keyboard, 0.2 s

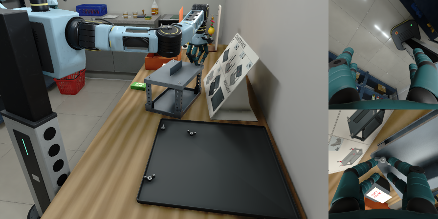R 159 372 1152, 0 100 0, -82 0 -57, 19, tips 17 -17 132, 19 18 132, -19 16 131, -19 -16 131. L -584 230 1363, 0 100 0, 53 0 -85, 112, tips 19 66 131, 19 -66 131, -19 -66 131, -19 66 131. Base. Camera 1404, 0 49 87, 100 0 0

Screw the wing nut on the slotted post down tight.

R> e1 x15
